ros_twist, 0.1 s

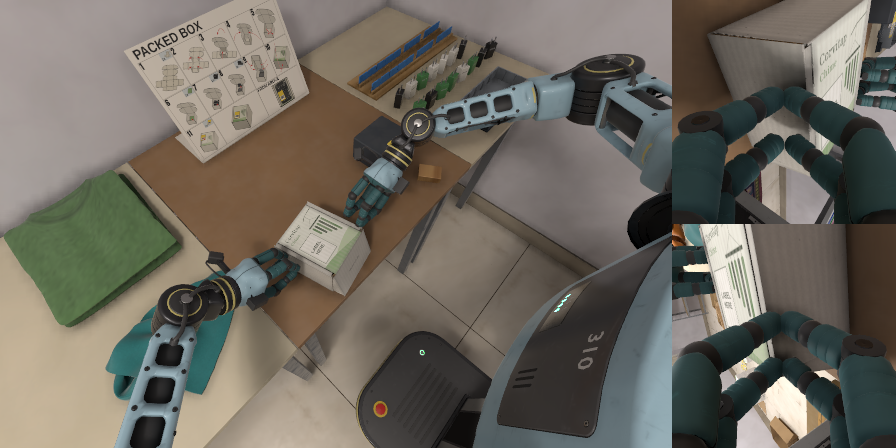R 459 -88 91, 1 82 -57, -1 -57 -82, 0, tips 18 -8 131, 19 5 131, -19 6 131, -19 -8 132. L 487 92 83, -2 -81 -59, -2 -59 81, 0, tips 19 6 132, 19 -7 132, -19 -7 131, -19 9 131. Base. Camera 242 188 654, 36 -36 -86, -73 -68 -2

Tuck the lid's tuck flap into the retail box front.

right_twist: {linear: {x: 0.001, y: 0.007, z: -0.006}, angular: {x: 0.00, y: 0.00, z: 0.00}}
right_gripper: {position: 0.000}
right_thumb: {thumb_x: 0.000, thumb_y: 0.000, thumb_z: 0.000}
right_index: {index_x: 0.000, index_y: -0.012, index_z: 0.007}
right_middle: {middle_x: 0.000, middle_y: 0.000, middle_z: 0.000}
right_ring: {ring_x: 0.000, ring_y: 0.000, ring_z: 0.000}
left_twist: {linear: {x: -0.009, y: -0.005, z: -0.003}, angular: {x: -0.03, y: 0.02, z: 0.01}}
left_gripper: {position: 0.000}
left_thumb: {thumb_x: 0.000, thumb_y: 0.000, thumb_z: 0.000}
left_index: {index_x: 0.000, index_y: 0.000, index_z: 0.000}
left_middle: {middle_x: 0.000, middle_y: 0.000, middle_z: 0.000}
left_ring: {ring_x: 0.000, ring_y: -0.012, ring_z: 0.001}
cmd_vel: {linear: {x: 0.000, y: 0.000}, angular: {z: 0.00}}
